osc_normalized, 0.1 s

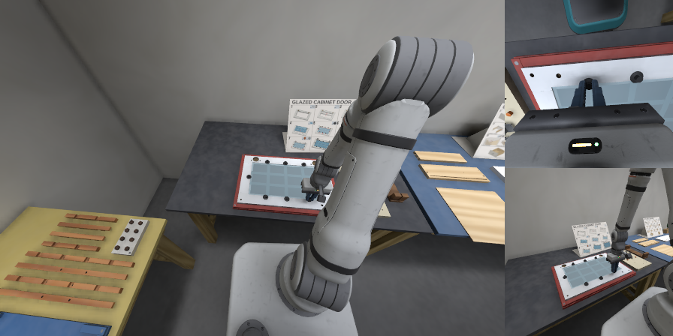R 383 -98 61, 0 0 -100, 7 100 0, 12. Base. Camera 0 152 738, 63 2 -78, 3 -100 0

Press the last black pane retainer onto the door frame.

[0.000, -0.003, -0.016, 0.000, 0.000, 0.000, 1.00, 0.000, 0.000, 0.000]
